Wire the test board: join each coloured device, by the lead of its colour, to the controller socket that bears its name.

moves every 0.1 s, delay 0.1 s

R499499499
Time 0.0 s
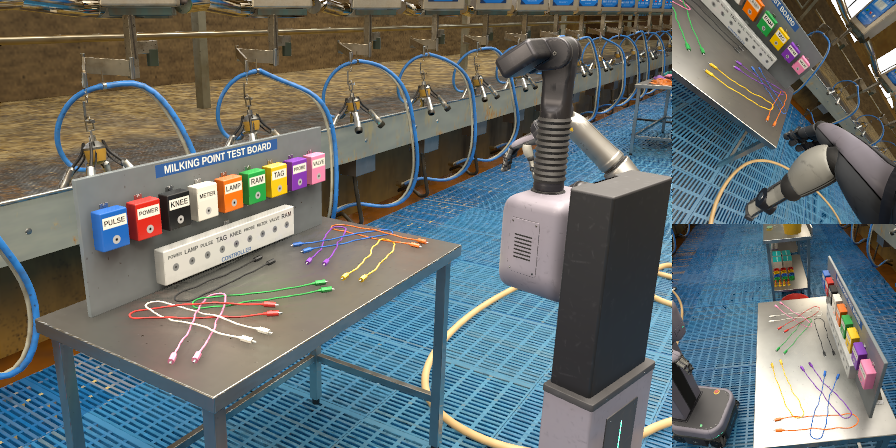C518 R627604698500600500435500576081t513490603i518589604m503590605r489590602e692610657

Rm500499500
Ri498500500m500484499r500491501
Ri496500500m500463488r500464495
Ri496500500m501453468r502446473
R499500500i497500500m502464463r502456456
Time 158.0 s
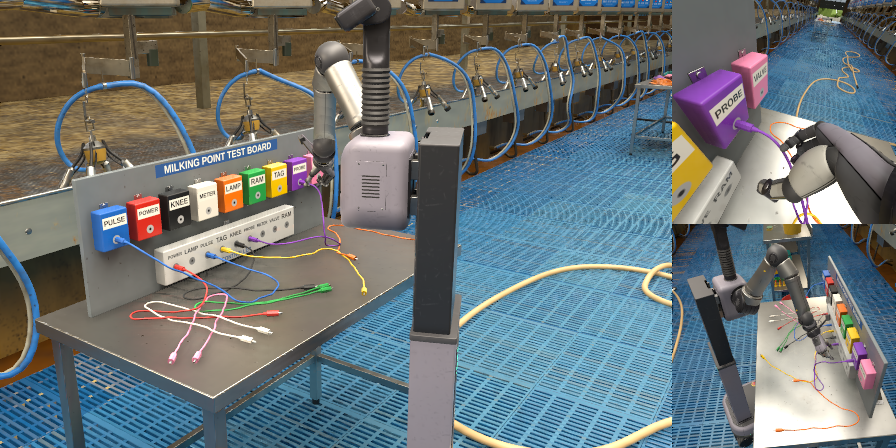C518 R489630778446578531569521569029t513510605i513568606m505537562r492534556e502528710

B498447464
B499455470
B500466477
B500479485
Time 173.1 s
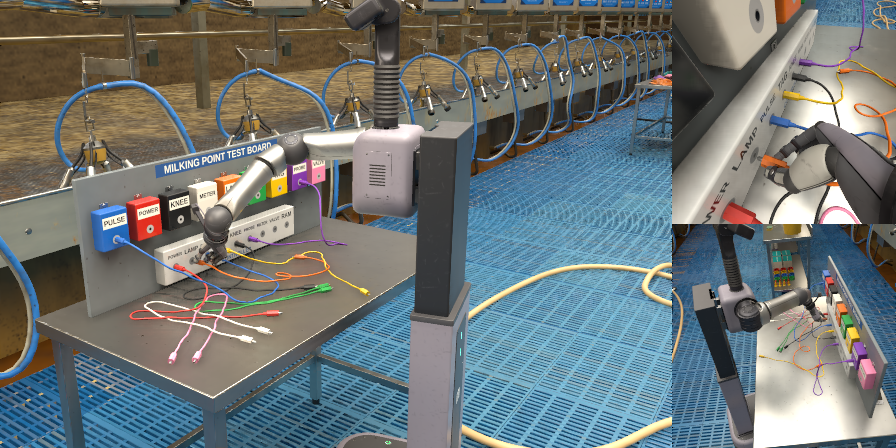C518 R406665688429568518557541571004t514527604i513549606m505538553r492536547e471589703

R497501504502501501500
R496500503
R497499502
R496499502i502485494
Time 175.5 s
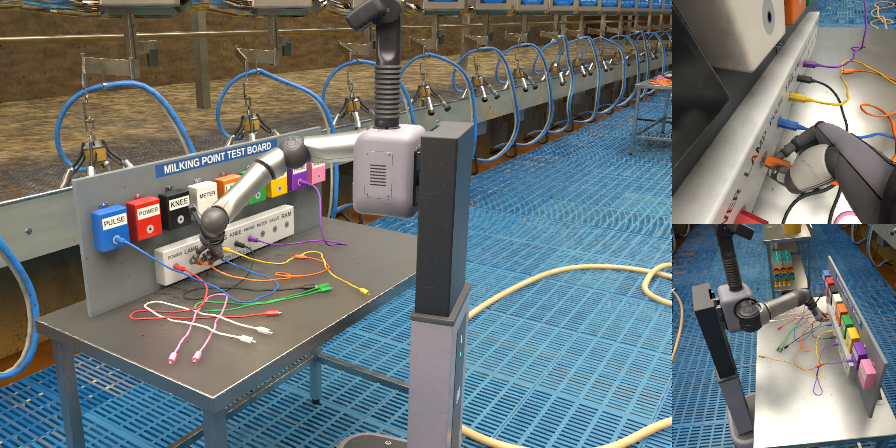C518 R403665690429567520558540571002t511529604i513550606m505538553r492536547e471591701

hold
R496500502
R495500502
R493499503
R491498504
R490498505
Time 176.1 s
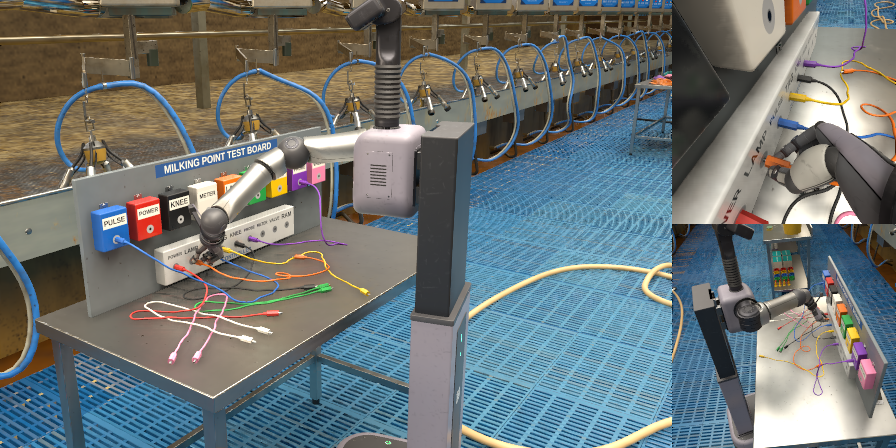C518 R403665690429567520558540571002t510530603i513550606m505538553r492536547e472591701

R489499505
Rt508526488
hold
R494499503t507525488i507468483
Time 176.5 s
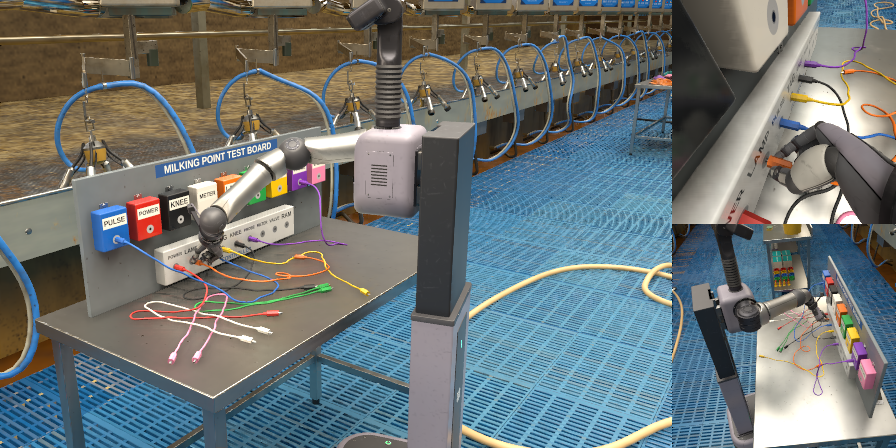C518 R403665690429568520558540571001t509531603i513551606m505538553r492536547e472592700

R497500502
R497500502
R497500502
hold
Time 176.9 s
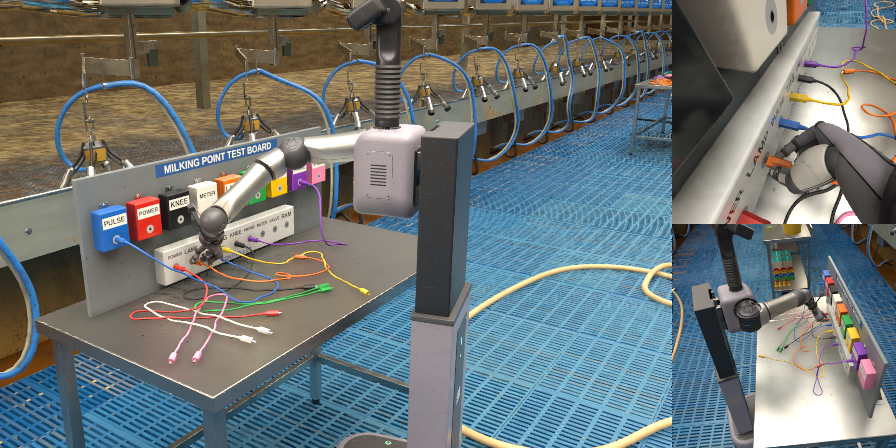C518 R403665690429567520558540571001t509531603i513551606m505538553r492536547e472591701

hold
R498499500t505519492i505475489
R499499500t502507498i502491497
R500499499t500499500i500501500
R501500498t500498500i500502500
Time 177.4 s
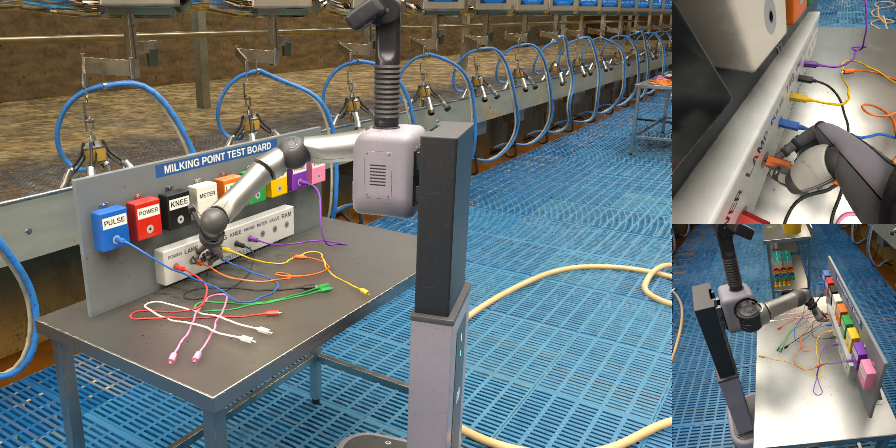C518 R403665690428567520558541571004t509529603i513553607m505538553r492536547e471591701

R505500496500498500500t500497500i499502500
R511501493500496499500t500496500i499503500
R514500492499495499500t502495501i500503499m500498503r500499504
R514500493499496499500t503497501i500502499m500499503r500497505
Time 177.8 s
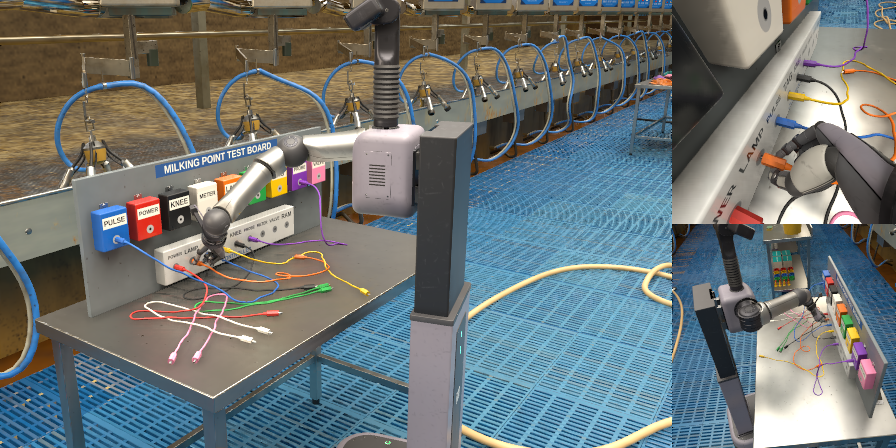C518 R406666688428568517555540573009t509526603i512556606m505537553r492536547e471589703

R509500496i500500499m500499506r500498506
R505500498r500499505
R502500499500499500500i500499500m500500503
Rt501500500i500499500m500500502r500500502
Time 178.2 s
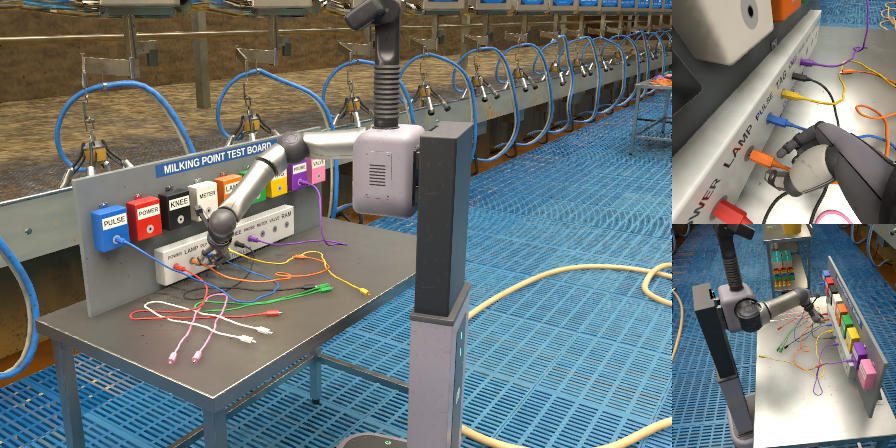C518 R408666687428568515554541574010t512524604i512556606m505536559r492534554e471588704

Rm500500502
Rt501503500i501495500m500500503r500500501
R501500499t501504500i501494500
R501500498t500504500i500494500
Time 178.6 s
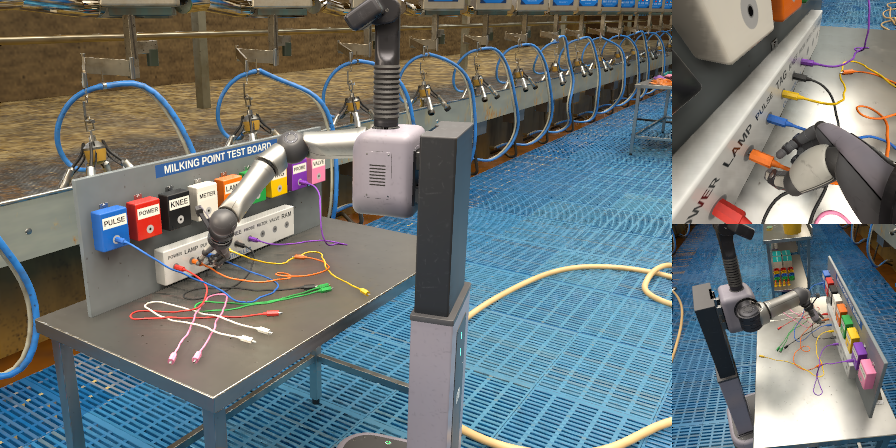C518 R408666687428568515553541574006t513526604i513553606m505536562r492534555e471587704

Rt500503500i500494500
R501500499t500503500i501494500
Rt500503500i501493499
R500500500t500504500i500499499
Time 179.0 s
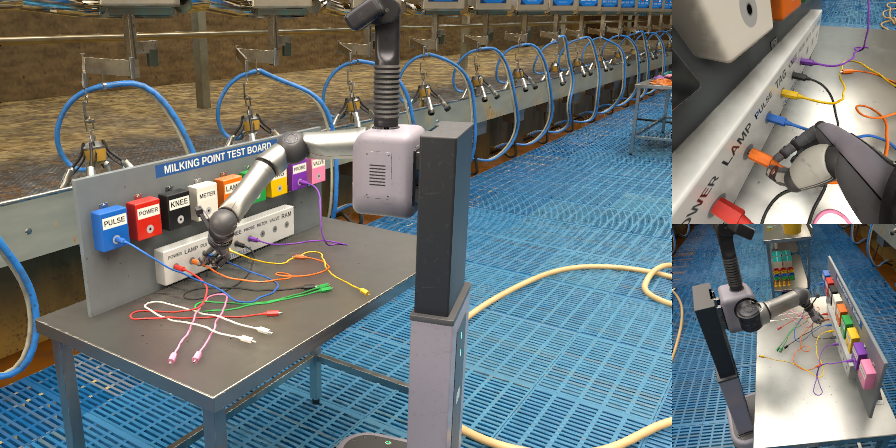C518 R408666687428568515553541574000t513529604i514547606m505536562r492534556e471588704

Rt500501500i500496499
Rt500506498i501492497m500500499r500500498
R500499500t501505498m500500497
Rt501506498i502491497r500500497
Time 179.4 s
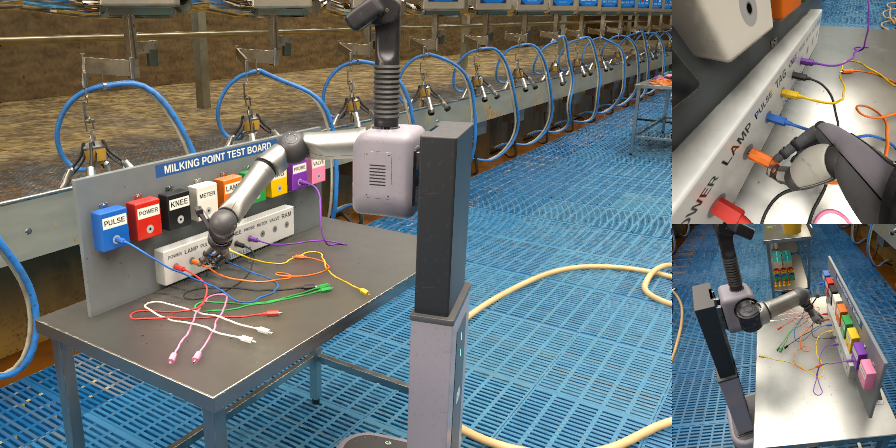C518 R408666687428568514553541574000t513530604i514546605m505536560r492534554e471588704

Rm500500497
Rm500500497r500500498
Rt501507498i501491497r500500498
Rm500500497r500500498
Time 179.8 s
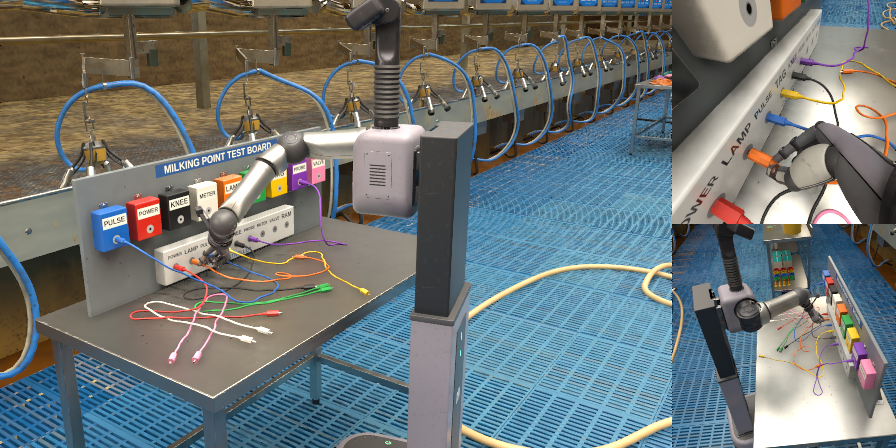C518 R408666687428568514553541574000t513530604i514545606m505536557r492534551e471588704

Rr500500498
Rt501509497i502489496m500501498r500501498
R499499501t501515495i503483493
Rt502519492i504479490m500501499
R498498502m500500499r500501498
R496498503
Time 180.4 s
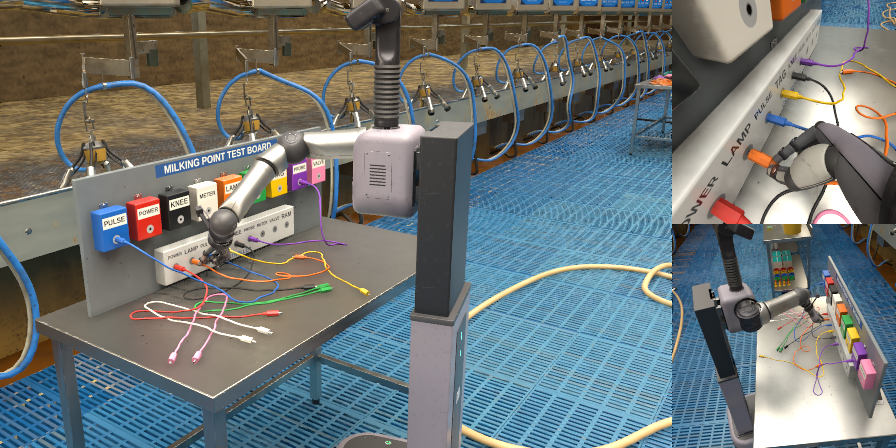C518 R408666687428568514553541574000t512530604i514545606m505537554r492535548e471588704

R494497503m500500499
R492497503
R490497504
R488497505
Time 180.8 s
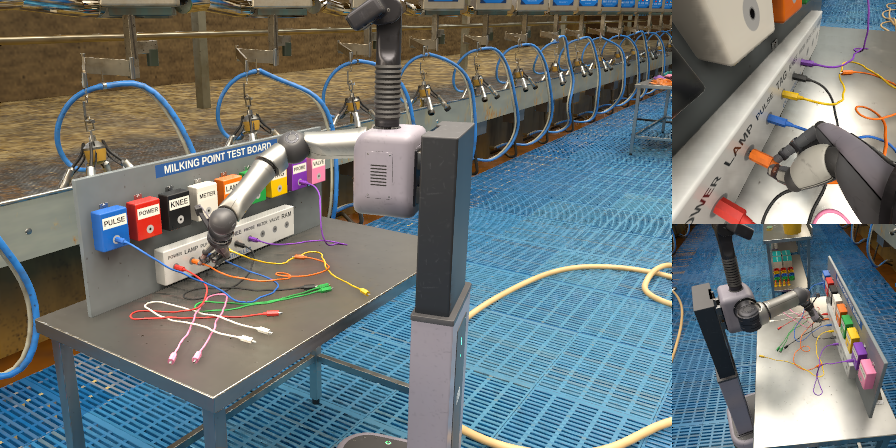C518 R408665687429569514554540574000t512531604i514545606m505538553r492536547e471588704

R487498506
R487498507
R487499508
R488500508
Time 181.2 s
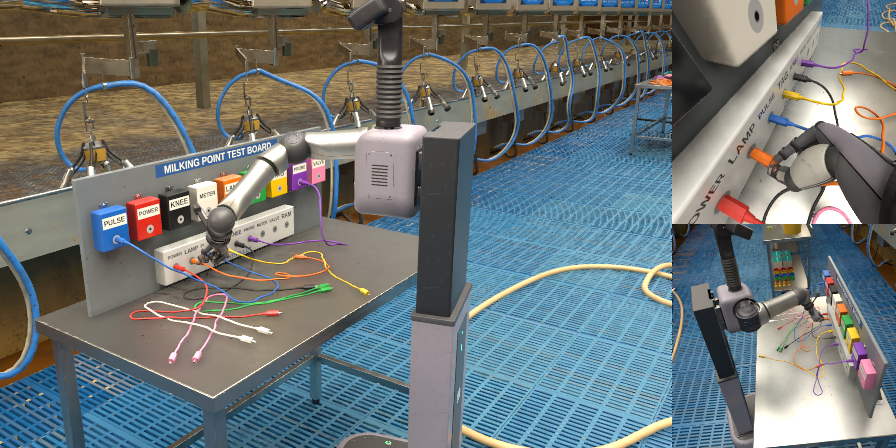C518 R407665686429569514554540574000t512531604i514545606m505538553r492536547e471588703

R494502507
R499503506
R500503505
hold
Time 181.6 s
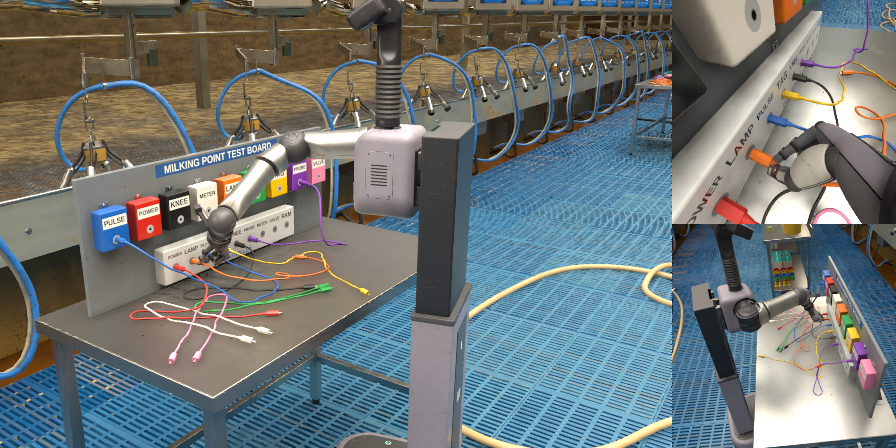C518 R408666687428568514554541574000t512531604i514545606m505538553r492536547e471587704

hold
hold
R493499503
R490498504
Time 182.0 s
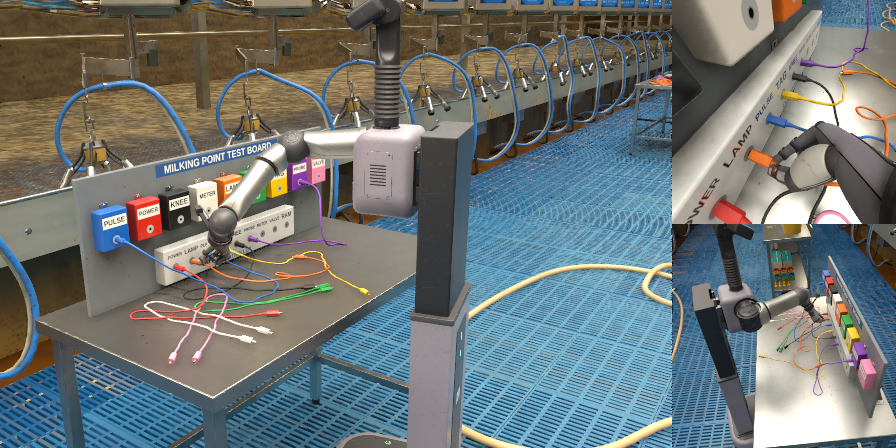C518 R408666687429568514554540574000t512531604i514545606m505538553r492536547e471588704

R488497505
R487497506
R486498507
R486499508
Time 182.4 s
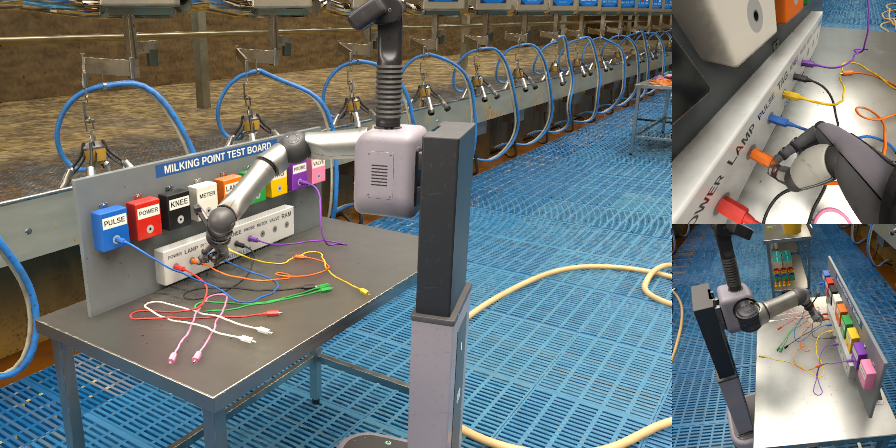C518 R407665686429569514554540574000t512531604i514545606m505538553r492536547e471588703

hold
R488499508
R493501507
R498502505
